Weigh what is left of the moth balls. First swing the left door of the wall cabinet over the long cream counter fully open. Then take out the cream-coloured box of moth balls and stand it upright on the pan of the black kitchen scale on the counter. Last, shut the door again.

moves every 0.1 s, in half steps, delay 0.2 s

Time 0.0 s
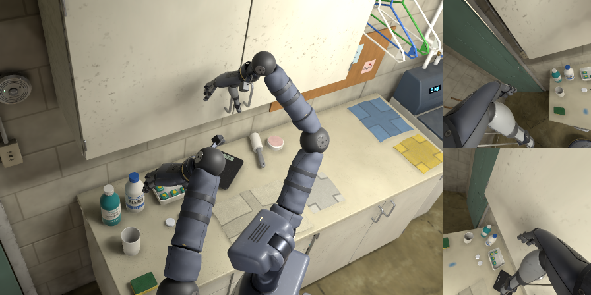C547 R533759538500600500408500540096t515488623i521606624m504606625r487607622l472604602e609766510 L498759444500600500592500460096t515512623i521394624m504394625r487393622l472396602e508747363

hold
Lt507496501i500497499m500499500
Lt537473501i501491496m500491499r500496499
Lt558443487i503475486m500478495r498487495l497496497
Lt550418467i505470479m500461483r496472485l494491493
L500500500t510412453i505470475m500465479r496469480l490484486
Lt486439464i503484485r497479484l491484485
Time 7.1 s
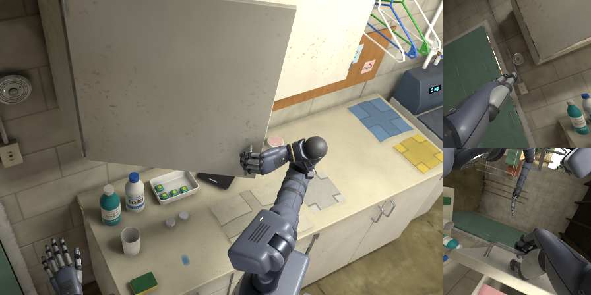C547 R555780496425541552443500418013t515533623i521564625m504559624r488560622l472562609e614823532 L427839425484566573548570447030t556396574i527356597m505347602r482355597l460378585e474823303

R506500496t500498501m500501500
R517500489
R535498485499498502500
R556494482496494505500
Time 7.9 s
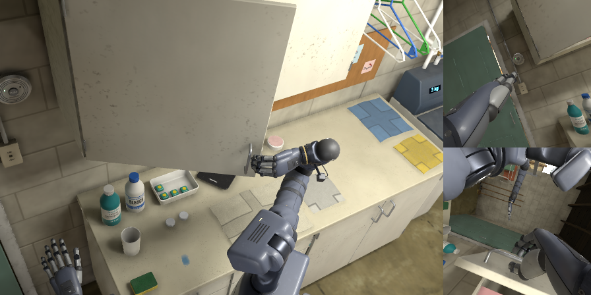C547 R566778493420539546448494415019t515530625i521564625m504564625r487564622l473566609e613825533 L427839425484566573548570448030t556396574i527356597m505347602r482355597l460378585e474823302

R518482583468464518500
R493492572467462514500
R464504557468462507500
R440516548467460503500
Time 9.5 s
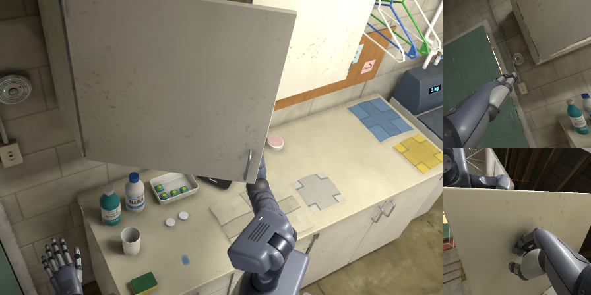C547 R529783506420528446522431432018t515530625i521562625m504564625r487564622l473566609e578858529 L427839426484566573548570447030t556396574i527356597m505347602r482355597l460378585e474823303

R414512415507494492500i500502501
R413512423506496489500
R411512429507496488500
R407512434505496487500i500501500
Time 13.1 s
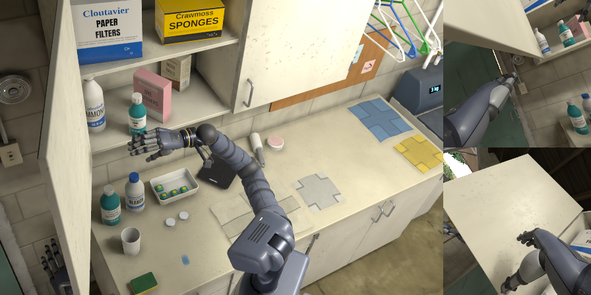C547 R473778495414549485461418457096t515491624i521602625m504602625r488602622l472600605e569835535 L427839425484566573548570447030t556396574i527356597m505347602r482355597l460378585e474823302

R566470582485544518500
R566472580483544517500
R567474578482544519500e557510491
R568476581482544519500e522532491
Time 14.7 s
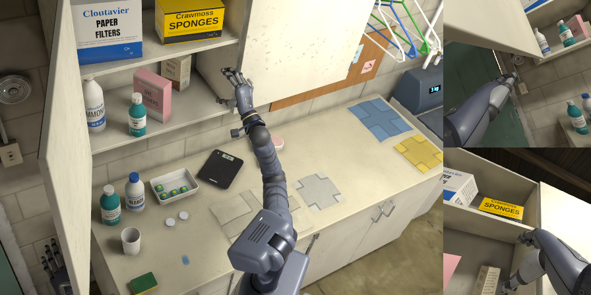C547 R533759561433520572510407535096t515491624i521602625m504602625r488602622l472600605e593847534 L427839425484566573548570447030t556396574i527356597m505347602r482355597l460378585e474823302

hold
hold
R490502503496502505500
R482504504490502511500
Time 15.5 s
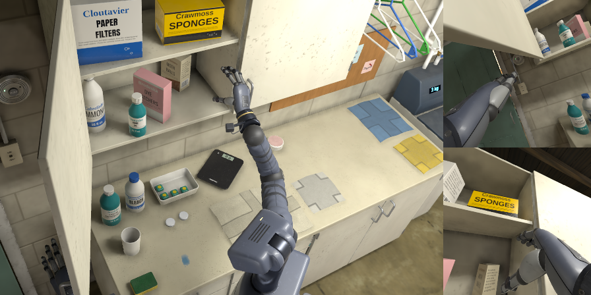C547 R530761564435521573522413544096t515491624i521602625m504602625r488602622l472600605e591845534 L427839425484566573548570447030t556396574i527356597m505347602r482355597l460378585e474823302

R432528552470502542500e407520487
R435532568471502545500e411528480
R446534582475498546500
R459534589480496544500
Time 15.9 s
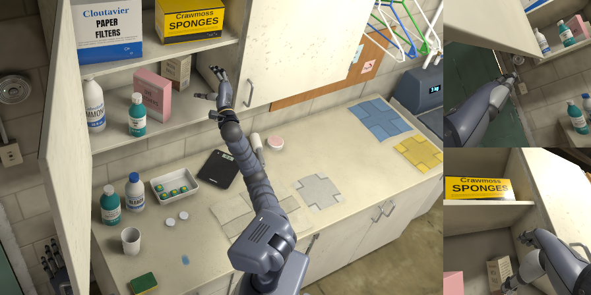C547 R516766573431518570546436562096t515491624i521602625m504603625r488602622l472600605e574846534 L427839425484566573548570447030t556396574i527356597m505347602r482355597l460378585e474823302

R470530581481496540500
R478522566482496536500
R485514546485496529500
R491508529489496519500
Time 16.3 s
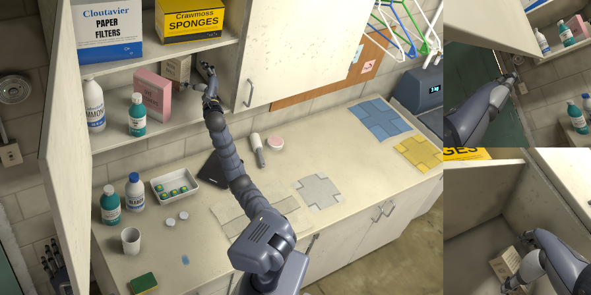C547 R507772591425506566560465572096t515491624i521602625m504603625r488602622l472600605e560852528 L427839425484566573548570447030t556396574i527356597m505347602r482355597l460378585e474823302

R497502514
hold
hold
R503500499
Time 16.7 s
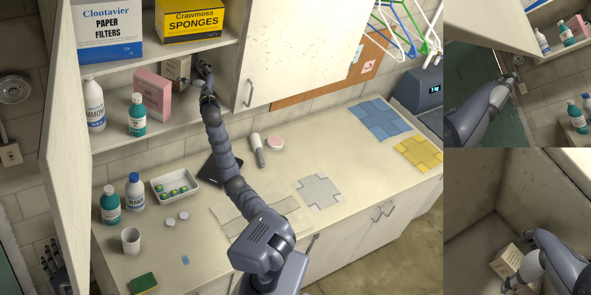C547 R505774597423501564562477575096t515491624i521602625m504603625r488602622l472600605e555852526 L427839425484566573548570447030t556396574i527356597m505347602r482355597l460378585e474823302

R500500500499500502500
R496502511495500507500e497494501
R491504524491498512500
R484506539486494520500
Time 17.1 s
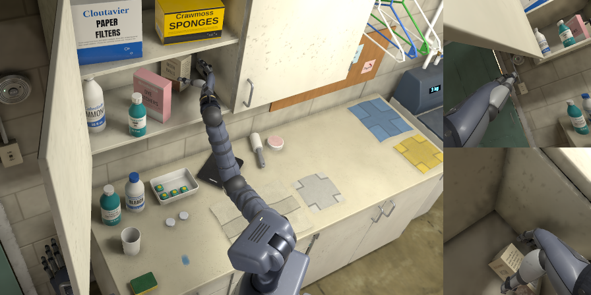C547 R505774597423501564562479575096t515491624i521602625m504603625r488602622l472600605e555852526 L427839425484566573548570447030t556396574i527356597m505347602r482355597l460378585e474823302

R478508547482492525500
R472504541487494517500
R470500534
R473498528499498502500
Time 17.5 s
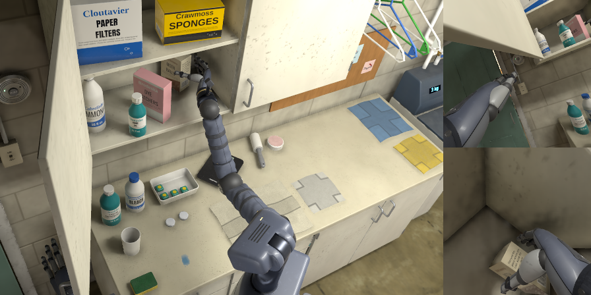C547 R501775606421496561561496579096t515491624i521602625m504603625r488602622l472600605e551849526 L427839425484566573548570447030t556396574i527356597m505347602r482355597l460378585e474823302

R474500524
R478500520
R483500517
R490500511500498500500
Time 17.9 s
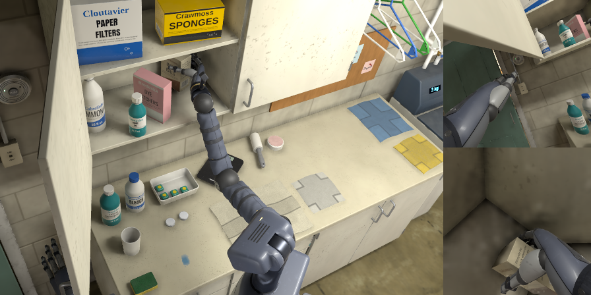C547 R494775612420495560560498580096t515491624i521602625m504603625r488602622l472600605e547844525 L427839425484566573548570447030t556396574i527356597m505347602r482355597l460378585e474823302

hold
hold
Rt500505500i500495500m500496500r500496500l500496502
Rt500506500i500494500m500495500r500495500
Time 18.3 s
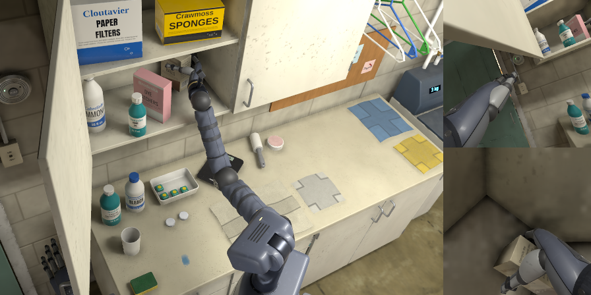C547 R492775614419495559559498581096t515491624i521602625m504603625r488602622l472600605e545842525 L427839425484566573548570447030t556396574i527356597m505347602r482355597l460378585e474823302

Rt500505500i500495500m500495500r500495500l500496502
Rt500505500i500495500m500495500r500495500l500496502
Rt500506500i500494500m500495500r500495500l500499501
Rt500506500i500494500m500495500r500495500l500501500
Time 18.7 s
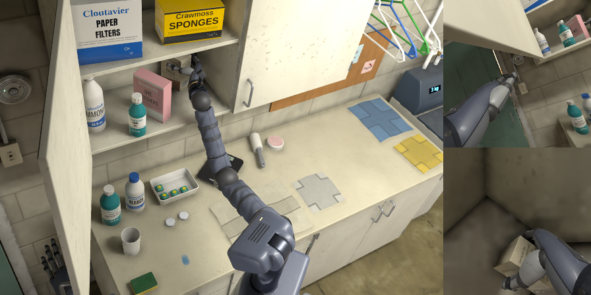C547 R493775614419495559559498581084t515497624i521596625m504597625r488597622l472596607e546842525 L427839425484566573548570447030t556396574i527356597m505347602r482355597l460378585e474823302

Rt500505500i500495500m500495500r500495500
Rt500506500i500494500m500495500r500495500
Rt500505500i500494500m500495500r500495500l500501499
Rt500505500i500494500m500495500r500495500l500502499
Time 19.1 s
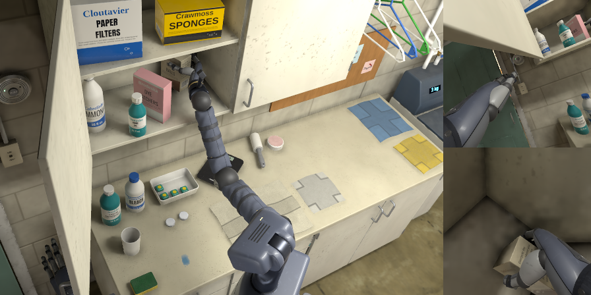C547 R493775614419495559559498581071t515504624i521588625m504591625r488591622l472596607e546842525 L427839425484566573548570447030t556396574i527356597m505347602r482355597l460378585e474823302

Rt500505500i500499500m500495500r500495500l500503499
Rt500505500m500495500r500495500
Rt500504500i500501500m500495500r500495500l500503499
Rt500499500m500499500r500495500
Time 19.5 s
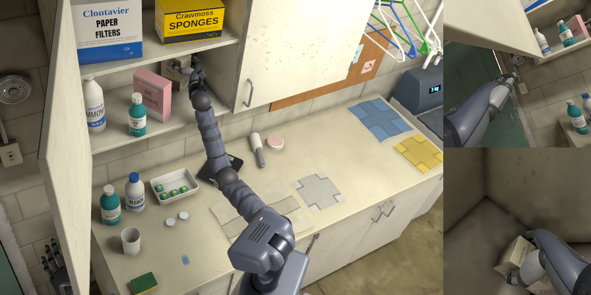C547 R493775614419495559559498581060t515510624i521585625m504585625r488585622l472599605e546842525 L427839425484566573548570447030t556396574i527356597m505347602r482355597l460378585e474823302

Rt500505500i500496500m500499500r500499500l499500500
Rt501512499i500493500m500498499r500499500l500501499
Rt501517498i500491499m500496499r500498500
Rl500503499
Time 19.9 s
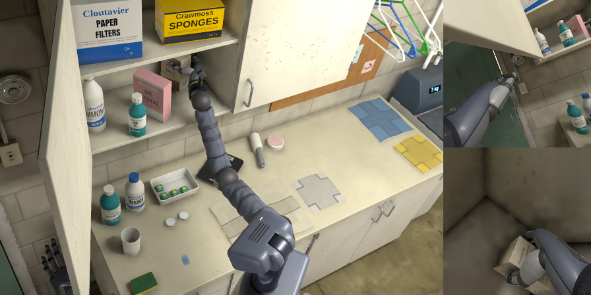C547 R493775614419495559559498581058t515511624i521583625m504583625r488582622l472600605e546842525 L427839425484566573548570447030t556396574i527356597m505347602r482355597l460378585e474823302

Rt501516498i500491499m500494499r500497500l500494503
Rl500499501
Rl500503498
Rm500495500l500502499
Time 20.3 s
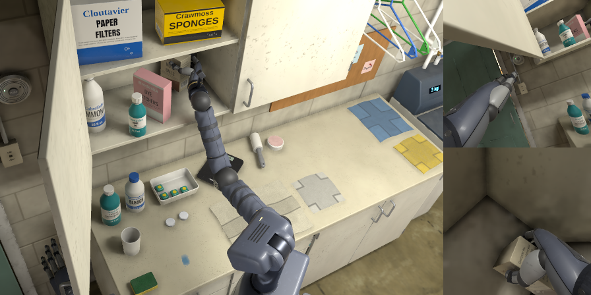C547 R492775614419495559559498581055t515513624i521583625m504583625r488582622l472599605e545842525 L427839425484566573548570447030t556396574i527356597m505347602r482355597l460378585e474823302

hold
R504498500l500498501
Rt500516498l500498501
R506498500
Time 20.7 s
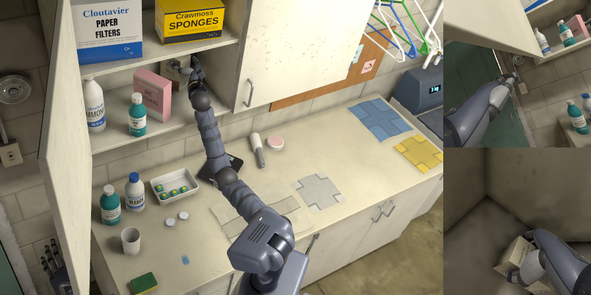C547 R492775614419496559559498581055t516512624i521582625m504582625r488582622l473599605e545842525 L427839425484566573548570447030t556396574i527356597m505347602r482355597l460378585e474823302

hold
Rl499499501
hold
R501494498
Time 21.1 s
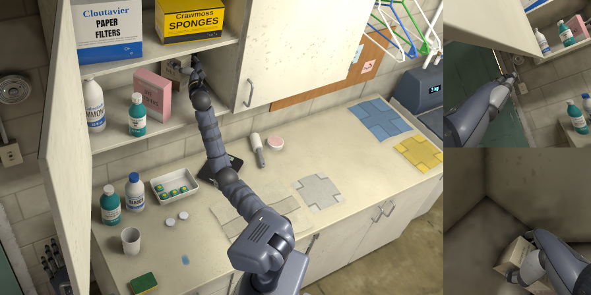C547 R493775614419496559559498581055t515512624i521582625m504582625r488582622l473597606e546842525 L427839425484566573548570447030t556396574i527356597m505347602r482355597l460378585e474823302

R503484497l500501500
R509476486502496501500
R517474470502492501500e516502508
R521476465500490500500l500499501
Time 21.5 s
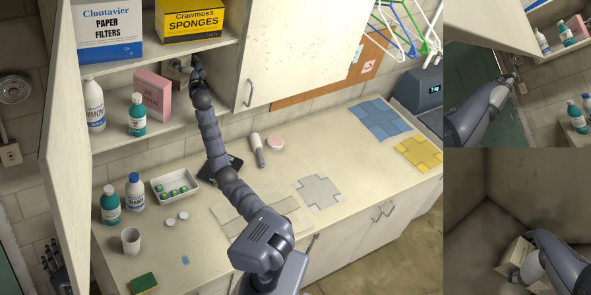C547 R493774614419496559559498581055t514513624i521582625m504583625r487582622l472596606e545841525 L427839426484566573548570447030t556396574i527356597m505347602r482355597l460378585e474823303

R519482471500492500500
R513490481500494500500
Rt502516498l500496501
Rl500494502
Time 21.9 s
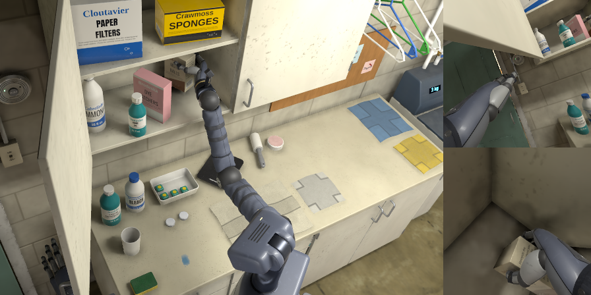C547 R497770607416496554554498584055t514513624i521582625m504582625r487582622l472595607e548842527 L427839425484566573548570447030t556396574i527356597m505347602r482355597l460378585e474823302

hold
Rt503516498l500496501
hold
hold
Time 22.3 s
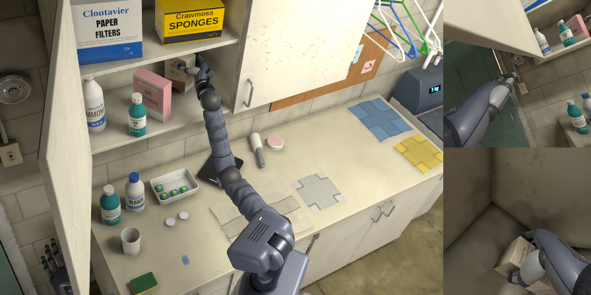C547 R497770607415496553553498585055t514512624i521582625m504582625r487582622l472589609e549842527 L427839425484566573548570447030t556396574i527356597m505347602r482355597l460378585e474823302

R501494496
hold
hold
R501498496
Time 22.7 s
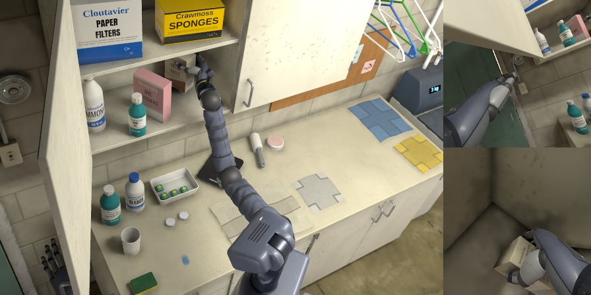C547 R497769607415496553553498585055t515513624i521582625m504582625r487582622l472587609e549842527 L427839425484566573548570447030t556396574i527356597m505347602r482355597l460378585e474823302

hold
R501496496
R506494489502498501500
R514492480502494501500
R524488464500490500500
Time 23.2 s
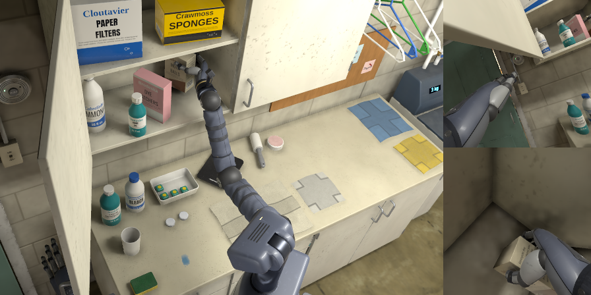C547 R497769607415496553553498585055t515513624i521582625m504582625r487582622l472587609e549842527 L427839425484566573548570447030t556396574i527356597m505347602r482355597l460378585e474823302

R533484452500484500500
R542482439500480500500
R548482428500478500500
R552484421500474500500e534510511
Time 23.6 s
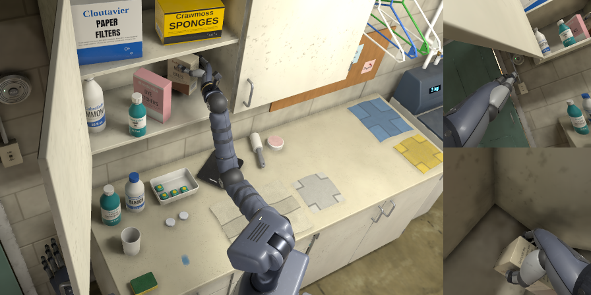C547 R501768600412495547547497588055t515513624i521582625m504582625r487582622l472587609e552844528 L427839425484566573548570447030t556396574i527356597m505347602r482355597l460378585e474823302

R554486418500472500500e536508511
R559490415500474500500
R564496413500474500500
R569504412500478500500
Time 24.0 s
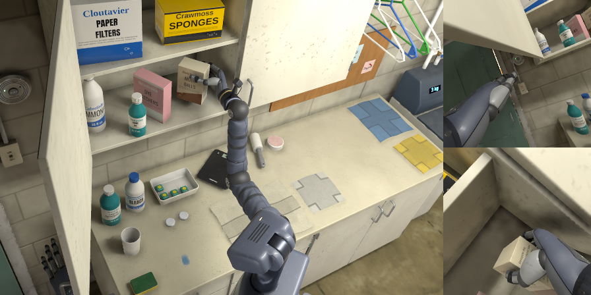C547 R512764583405495530530498595055t515513624i521582625m504582625r487582622l472587609e559847530 L427839425484566573548570447030t556396574i527356597m505347602r482355597l460378585e474823303

R570518415500482500500
R572536426500486500500
R573556442
R566576465501496498500
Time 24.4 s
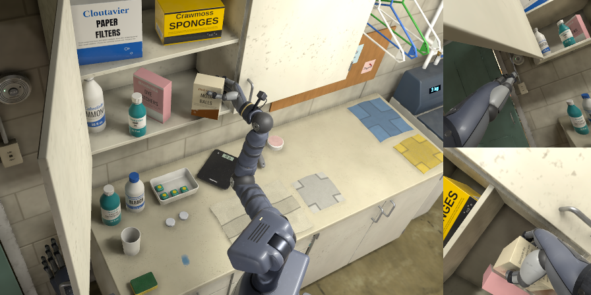C547 R527766563401495514514498599055t515513624i521582625m504582625r487582622l472587609e563850530 L427839425484566573548570447030t556396574i527356597m505347602r482355597l460378585e474823302

R558590487
R549598505498498499500
R542604518498498499500
R537604526
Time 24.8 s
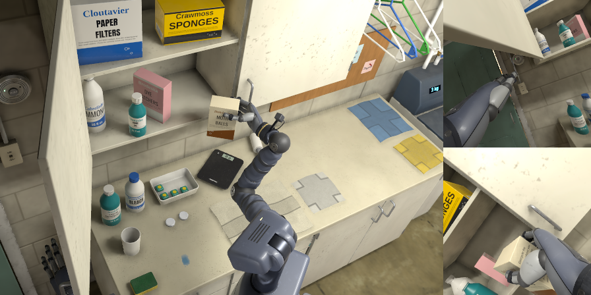C547 R541781555401495510510497599055t515513624i521582625m504582625r487582622l472587609e564862524 L427839425484566573548570447030t556396574i527356597m505347602r482355597l460378585e474823302

R533602531500498500500
R529602536
R525602541500502500500
R519598546500504500500
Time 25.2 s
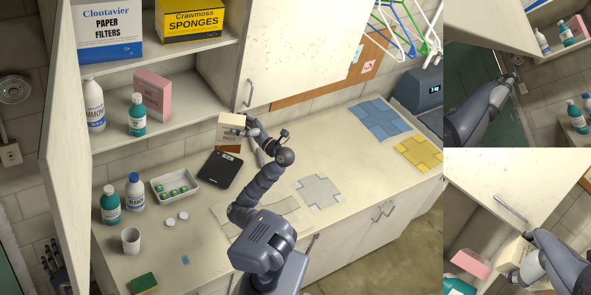C547 R550804560400495509509497600055t515513624i521582625m504582625r487582622l472587609e562878512 L427839425484566573548570447030t556396574i527356597m505347602r482355597l460378585e474823302

R516596549498506499500
R513596552498508499500
R510594555500510500500e489518462
R506592558500512500500e486512469
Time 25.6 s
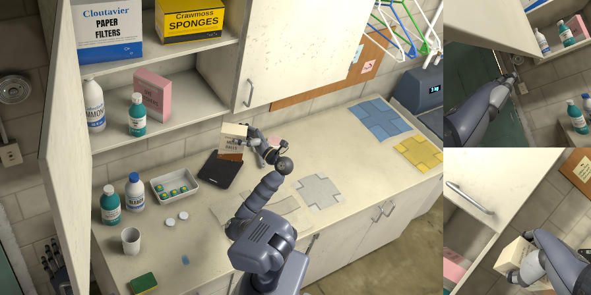C547 R555827570401495511511497599055t515513624i521582625m504582625r487582622l472587609e561888500 L427839425484566573548570447030t556396574i527356597m505347602r482355597l460378585e474823302

R503590561500514500500e487508476
R500588564500516500500e488504485
R495586566500516500500e488500491
R492582567500516500500e487496500
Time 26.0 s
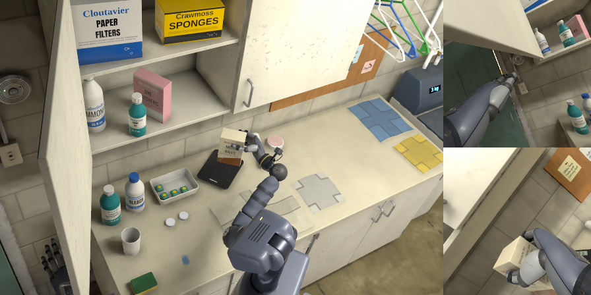C547 R556848584402495519519497598055t515513624i521582625m504582625r487582622l472587609e559891493 L427839425484566573548570447030t556396574i527356597m505347602r482355597l460378585e474823302

R491582569500518500500
R491582569500518500500
R490582567500518500500
R492584563500518500500
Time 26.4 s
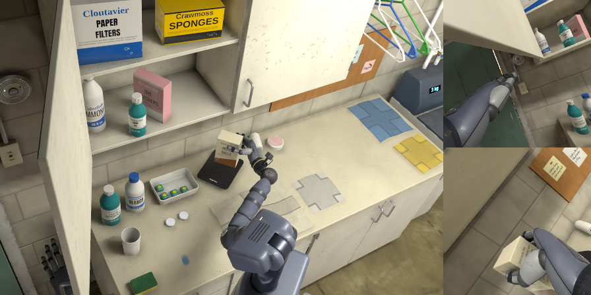C547 R555868599405495531531497595055t515513624i521582625m504582625r487582622l472587609e557891492 L427839425484566573548570447030t556396574i527356597m505347602r482355597l460378585e474823302

R494586557500516500500
R495582549500514500500e507482532
R496574541500510500500e511480534
R496564528500508500500
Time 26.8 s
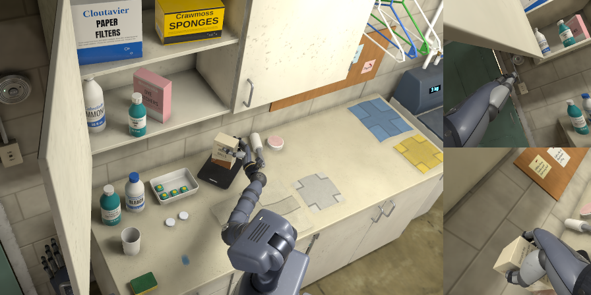C547 R553888614410495543543497590055t515513624i521582625m504582625r487582622l472587609e558889497 L427839425484566573548570447030t556396574i527356597m505347602r482355597l460378585e474823302

R498556516
R500540506
R500524500
R501510498
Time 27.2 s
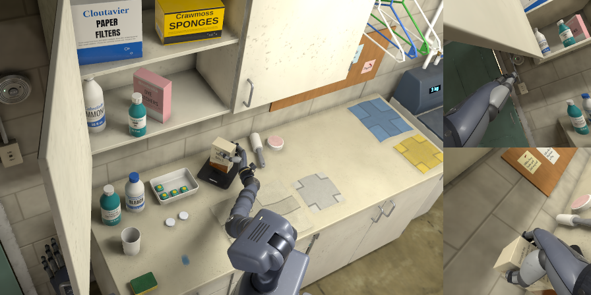C547 R553903621412495548548497588055t515513624i521582625m504582625r487582622l472587609e562885504 L427839425484566573548570447030t556396574i527356597m505347602r482355597l460378585e474823302

hold
Ri499491500r501497499l500499500
hold
hold
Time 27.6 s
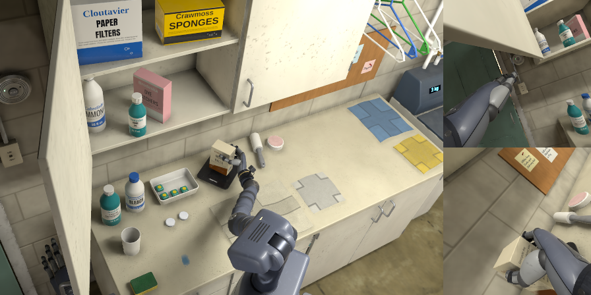C547 R553907621412495548548497588055t515513624i521582625m504582625r487582622l472587609e564885505 L427839425484566573548570447030t556396574i527356597m505347602r482355597l460378585e474823302

hold
R498498499
hold
R500498500
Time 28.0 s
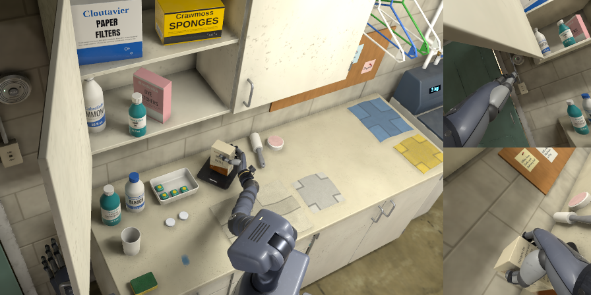C547 R553907621412495548548497588055t515512624i520582625m504582625r488582621l472586609e564885505 L427839425484566573548570447030t556396574i527356597m505347602r482355597l460378585e474823302

R500498500
hold
hold
R501506498
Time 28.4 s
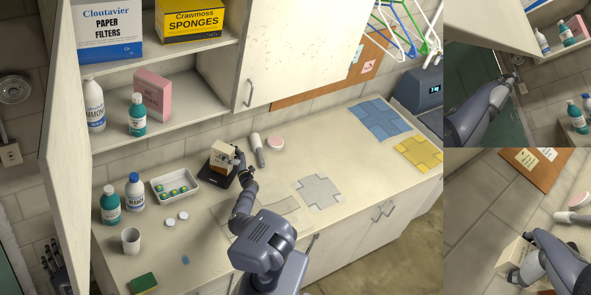C547 R552907621412495548548497588055t515512624i520582625m504582625r488582621l472586609e564885505 L427839425484566573548570447030t556396574i527356597m505347602r482355597l460378585e474823302

R501516498502500501500
R501524498503500503500
R502524501
R500520500
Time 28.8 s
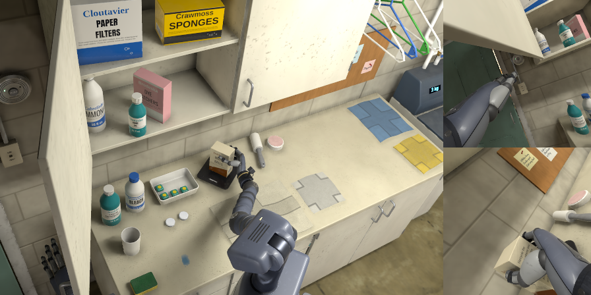C547 R552910621412494548548497588055t515512624i520582625m504582625r488582621l472586609e565884506 L427839425484566573548570447030t556396574i527356597m505347602r482355597l460378585e474823302

R501514498t502512499i500493500m500496499r500498500l500499500
Rt501504500i500498500m500499500r500499500
Rt500499500i500501500m500501500r500501500l500501500
R500502500t500498500i500502500m500502500r500502500l500503500
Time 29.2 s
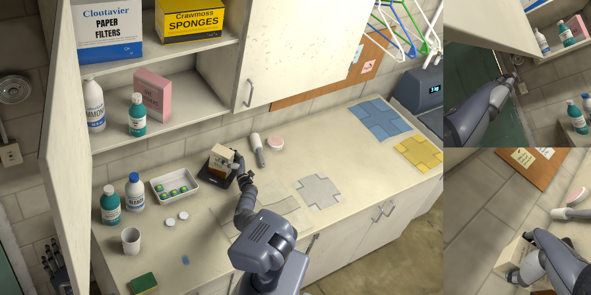C547 R552914621412493548548497588055t515512624i520583626m504582625r488582621l473586609e569883509 L427839425484566573548570447030t556396574i527356597m505347602r482355597l460378585e474823302

Rt500497500i500503500m500504500r500504500
Rt500496500i500504500m500505500r500505500l500504499
Rt500488500i500512500m500511500r500512500l500509497
Rt500488500m500510500r500511500
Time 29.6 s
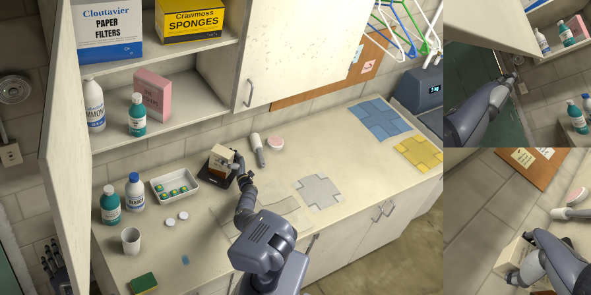C547 R552914621412493548548497588062t515509624i520585626m504585626r488585621l473588609e569883509 L427839425484566573548570447030t556396574i527356597m505347602r482355597l460378585e474823302

Rt500492500
Ri501502500
hold
hold
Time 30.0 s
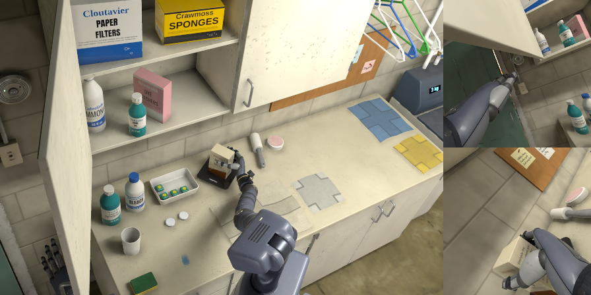C547 R552914621412493548548497588084t515497624i520596626m504596626r488596621l472597606e569883509 L427839425484566573548570447030t556396574i527356597m505347602r482355597l460378585e474823302

hold
hold
R500502500
hold
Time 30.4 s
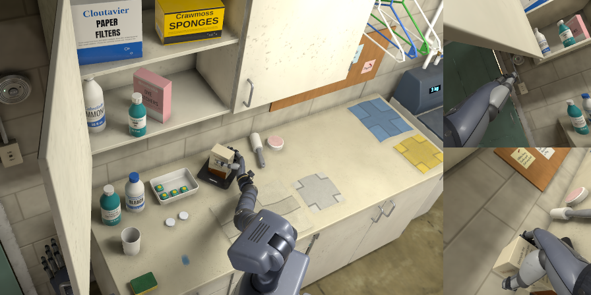C547 R552914621412493548548497588084t515497624i521597626m504596626r488596621l473597606e569883509 L427839425484566573548570447030t556396574i527356597m505347602r482355597l460378585e474823302

hold
hold
R508498495 L497490501504502501500
R519494488 L495476502509506505500
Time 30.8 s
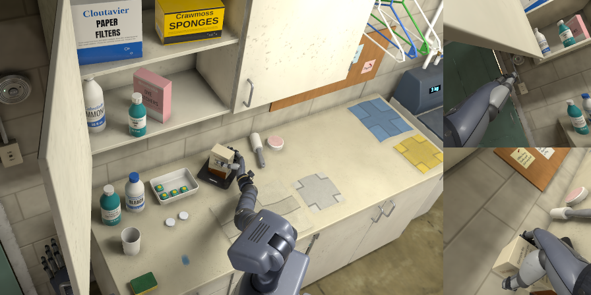C547 R552915621412493548548497588084t515497624i521597626m504596626r488596621l473597606e570883509 L427839425484566573548570447030t556396574i527356597m505347602r482355597l460378585e474823302

R536488477 L490460505514508507500
R552480470 L488444508520510509500
R566476460 L494438511523512513500
R574474455 L505440510523512513500
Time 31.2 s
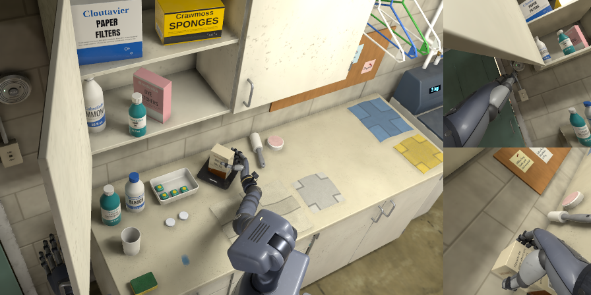C547 R558913618412494548548497588084t515497624i521597626m504596626r488596621l473597606e569886506 L425832426485559579543576451030t556396574i527356597m505347602r482355597l460378585e474823303

R569476457 L523460508516510510500
R557480466 L538482506505506508500
R541486475 L552496502499508515500
R527490484 L564500500497510520500t499500500
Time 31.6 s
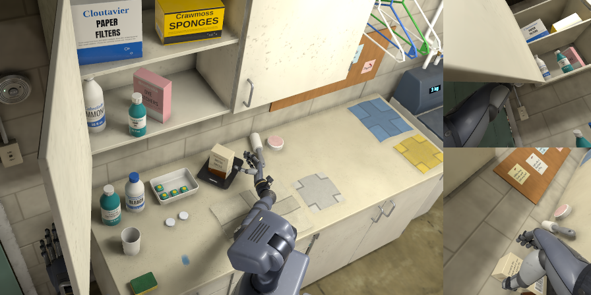C547 R573908609412494548548497588084t515497624i521597626m504596626r488596621l473597606e570893496 L428821429487547587532585459030t556396574i527356597m505347602r482355597l460378585e472827305

R514496492 L582502509497512526500t501500500
Re494496504 L591500519498512529500t501500500
L596500535498512529500
L593500549499512527500t505502500
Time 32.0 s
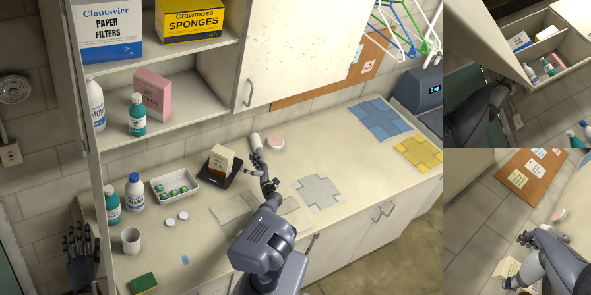C547 R578906605412494548548497588084t515497624i521597626m504596626r488596621l473597606e573895493 L443821430486547587515588455028t551395574i527356597m505347602r482355597l460378585e474830302

L587500560499512525500t506502500
R499500502 L579498568500510523500t506502500
L570498575501508522500
L564496581501508520500t504502500
